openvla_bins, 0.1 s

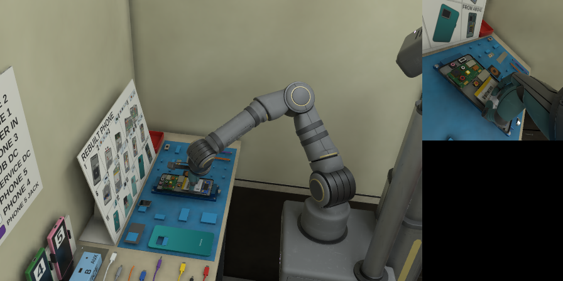R -60 149 1365, -17 87 46, 11 -44 89, 5, tips 14 26 90, 16 51 89, 5 36 63. Base. Camera 928, 3 -82 -57

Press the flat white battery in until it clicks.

128 128 128 128 128 128 19 128 128 128 128 128 128 128 128 128 128 128 128
